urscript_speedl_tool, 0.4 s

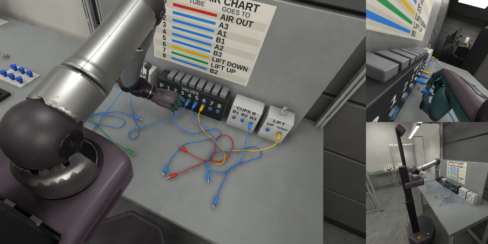R 26 650 649, 48 85 21, 84 -38 -38, 2, tips 20 34 106, 20 55 108, 7 45 63, -10 43 56, -22 42 50. Base. Camera 1584, 5 76 65, 100 -7 0

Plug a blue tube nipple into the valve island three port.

speedl(in_tool([0.000, -0.001, 0.001, 0.00, 0.00, 0.00]), a=5)
rq_move(255)
set_thumb([0.000, 0.000, 0.000])
set_index([0.000, 0.000, 0.000])
set_middle([0.000, 0.000, 0.000])
set_ring([0.000, 0.000, 0.000])
set_little([0.000, 0.000, 0.000])
set_base([0.000, 0.000, 0.000])
